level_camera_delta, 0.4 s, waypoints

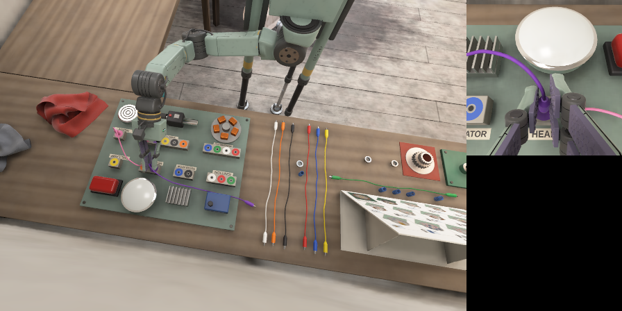R -235 701 230, -11 72 -69, -99 0 15, 11. Base. Camera 772, 4 94 35, 100 -4 0

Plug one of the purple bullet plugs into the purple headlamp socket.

R501515499501489501495 B500500500
